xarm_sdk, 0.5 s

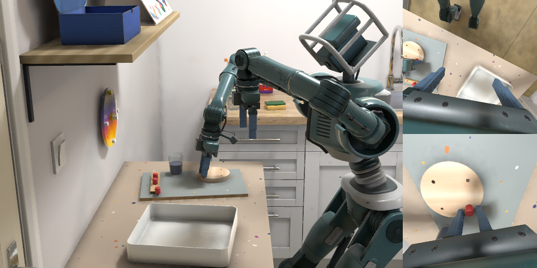R 498 -117 46, 21 2 -98, -5 100 1, 28. L 404 166 277, 0 0 -100, 0 100 0, 110. Base. Camera 778 1783 766, -14 -95 -29, -99 15 -2
right.set_servo_cartesian([498.0, -116.8, 46.2, 179.6, 11.9, -177.1])
right.set_gripper_position(219)
left.set_servo_cartesian([403.9, 165.7, 277.0, -180.0, 0.0, -179.9])
left.set_gripper_position(850)
base.move(0.0, 0.0, 0.0)

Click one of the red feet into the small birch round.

right.set_servo_cartesian([498.2, -116.5, 66.8, 179.6, 11.8, -177.1])
left.set_servo_cartesian([404.1, 165.5, 276.9, -180.0, 0.0, -179.9])
base.move(0.0, 0.1, 0.0)
